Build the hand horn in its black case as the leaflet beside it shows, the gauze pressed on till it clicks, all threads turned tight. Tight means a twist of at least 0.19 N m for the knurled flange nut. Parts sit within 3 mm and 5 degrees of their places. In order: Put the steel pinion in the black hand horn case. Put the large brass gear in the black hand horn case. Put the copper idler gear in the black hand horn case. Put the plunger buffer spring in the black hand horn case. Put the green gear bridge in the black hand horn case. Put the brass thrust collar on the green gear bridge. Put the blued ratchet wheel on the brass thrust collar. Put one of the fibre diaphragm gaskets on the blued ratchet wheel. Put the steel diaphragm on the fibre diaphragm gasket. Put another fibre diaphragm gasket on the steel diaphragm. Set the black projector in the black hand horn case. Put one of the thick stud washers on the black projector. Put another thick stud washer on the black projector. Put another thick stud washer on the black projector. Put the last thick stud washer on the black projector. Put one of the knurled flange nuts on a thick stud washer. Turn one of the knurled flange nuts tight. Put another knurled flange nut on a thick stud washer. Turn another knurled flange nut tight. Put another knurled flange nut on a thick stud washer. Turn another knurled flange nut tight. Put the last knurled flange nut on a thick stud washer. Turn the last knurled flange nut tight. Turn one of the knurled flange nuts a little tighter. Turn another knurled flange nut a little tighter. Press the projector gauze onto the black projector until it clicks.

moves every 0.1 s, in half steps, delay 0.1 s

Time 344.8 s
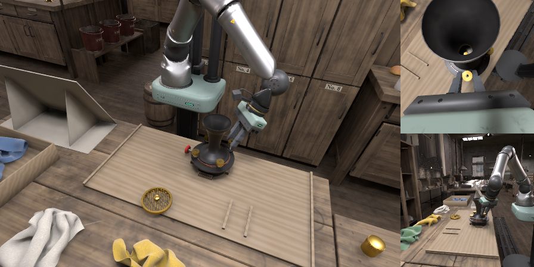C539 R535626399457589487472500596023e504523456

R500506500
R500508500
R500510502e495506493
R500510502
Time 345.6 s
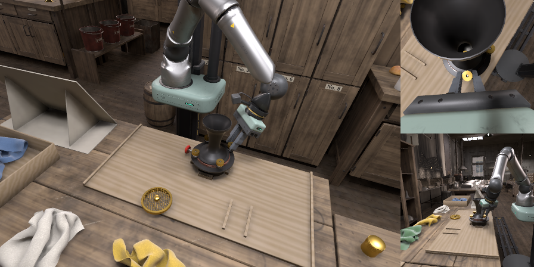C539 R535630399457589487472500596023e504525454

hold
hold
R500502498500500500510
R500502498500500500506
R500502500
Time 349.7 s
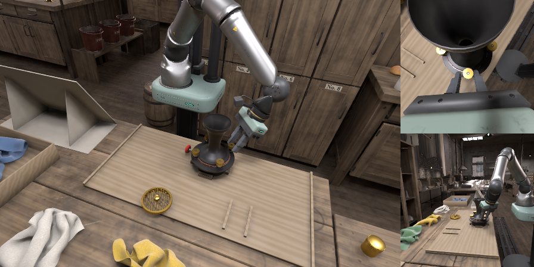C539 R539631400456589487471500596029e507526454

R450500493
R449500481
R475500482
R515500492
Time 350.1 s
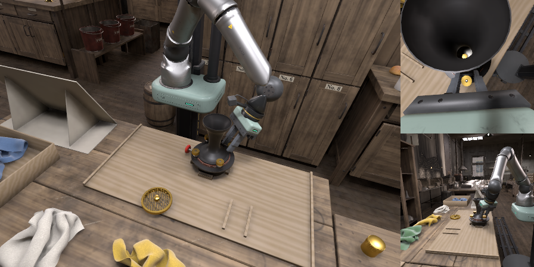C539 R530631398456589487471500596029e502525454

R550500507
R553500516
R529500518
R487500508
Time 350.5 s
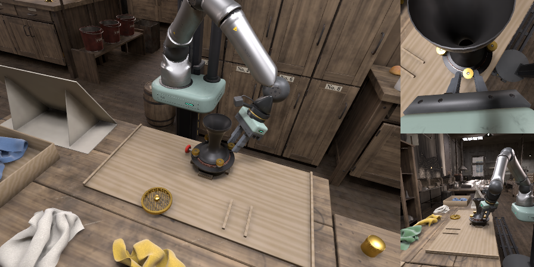C539 R539631400456589487471500596029e507526454

R450500493
R449500483
R475500482
R515500490
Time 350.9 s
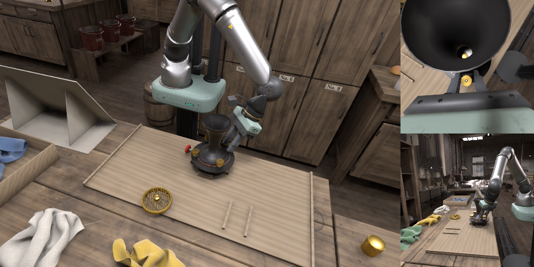C539 R531631399457589487471500596029e503524454

R550500507
R553500518
R529500516
R487500508
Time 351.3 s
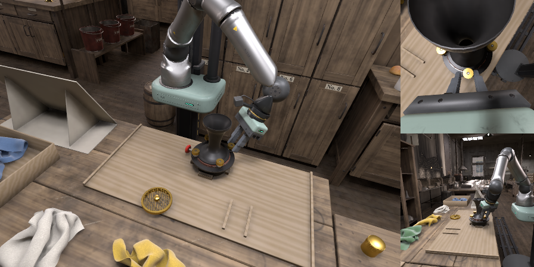C539 R539631400456589487471500596029e507526454

R450500493
R451500483
R475500482
R515500492
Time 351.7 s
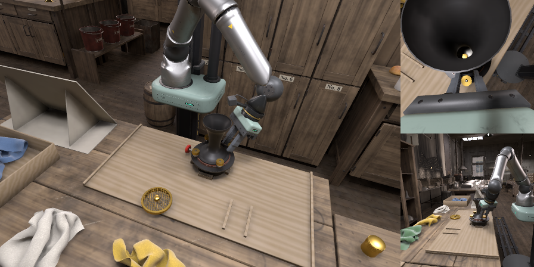C539 R531631399457589487471500596029e503524454

R548500507
R553500516
R529500518e508502501
R506500513
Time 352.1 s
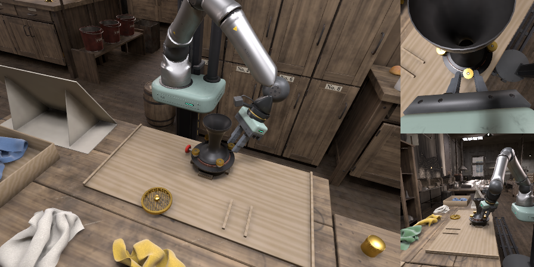C539 R538631399456589487471500596030e507526454

R497500507
hold
hold
R469500493
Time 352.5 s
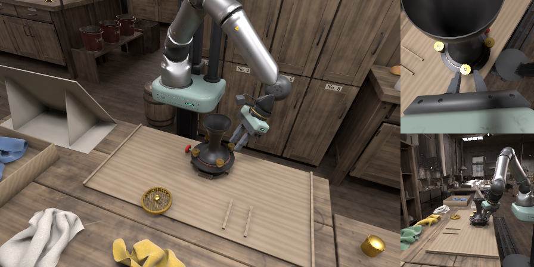C539 R538631401456589487471500596030e506526454

R443500482
R454500479
R493500483
R534500499
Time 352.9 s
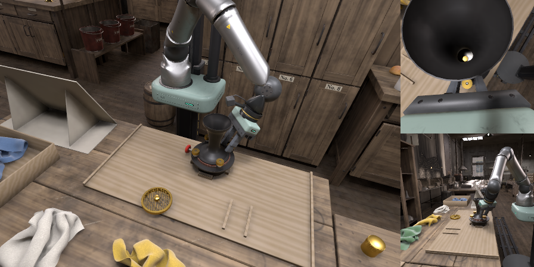C539 R530631398457589487471500596029e502525454

R555500516
R545500517
R510500515
R466500501
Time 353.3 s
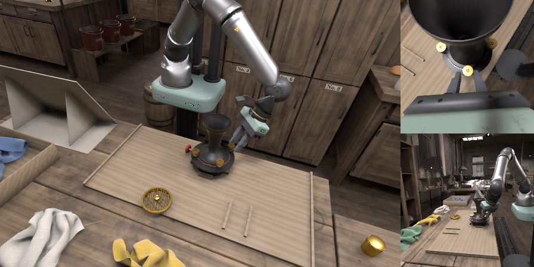C539 R539631400456589487471500596029e506526454

R445498486
R459500480
R494500485
R534500499
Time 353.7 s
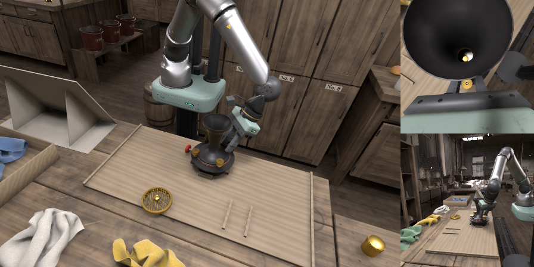C539 R530631398456589487471500596029e502525454

R557500514
R545500517
R510500515
R466500501
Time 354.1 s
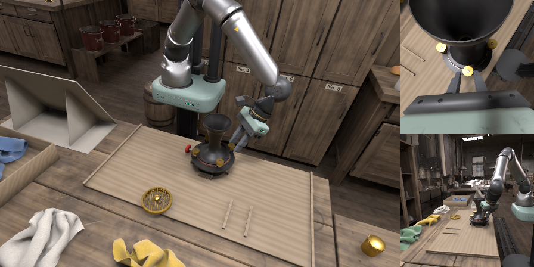C539 R539631400456589487471500596029e506527453

R445500486
R461500482
R496500484
R534500499
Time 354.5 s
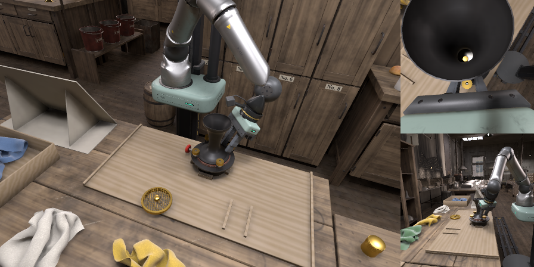C539 R531631398457589487471500596029e502525454

R555500514
R543500518
R510500515
R468500501
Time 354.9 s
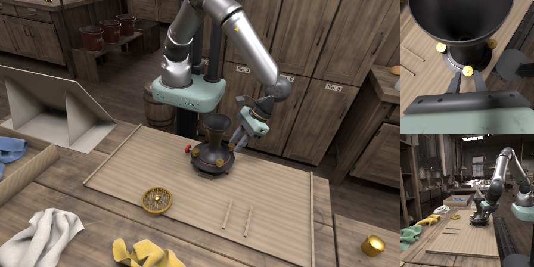C539 R538631400456589487471500596029e506526454

R445500486
R459500480
R494500485
R534500499
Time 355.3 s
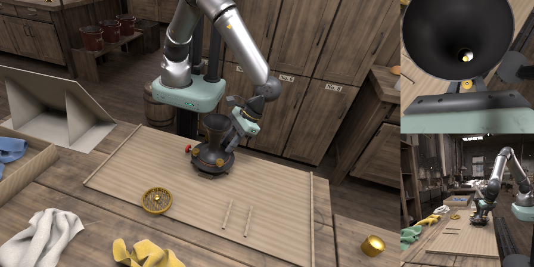C539 R531631398457589487471500596029e503525454

R555500514
R545500517
R510500515
R468498501
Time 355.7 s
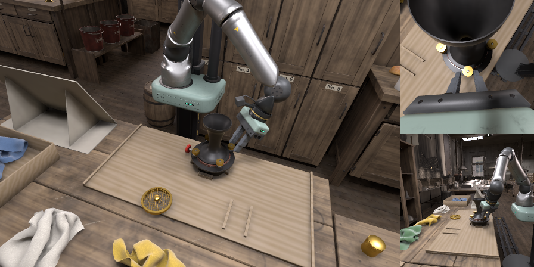C539 R539631400456589487471500596029e507526454

R445498486
R461502482
R494500485
R534500499
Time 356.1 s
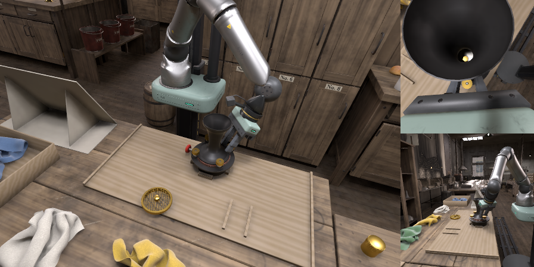C539 R531631398456589487471500596029e503525454

R555500514
R545500517
R510500515
R468500503
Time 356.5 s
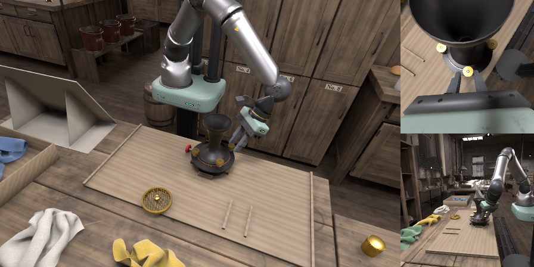C539 R539631400456589487471500596029e507527454

R443500486
R459500480
R494500485
R536500499
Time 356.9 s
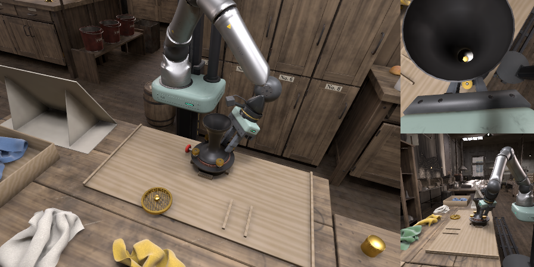C539 R531631398456589487471500596029e503525454

R557500514
R547500519
R509500517
R464500501e476490502
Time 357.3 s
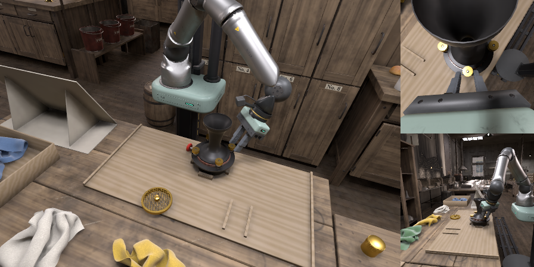C539 R539631400456589487471500596029e507527454

R443500486
R457502480
R494500485
R532500499
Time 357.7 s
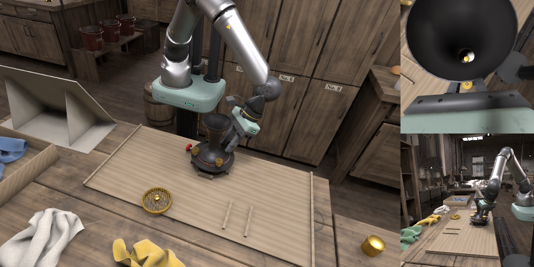C539 R531631398456589487471500596029e502525453

R548500511
R536500513
R511500508
hold
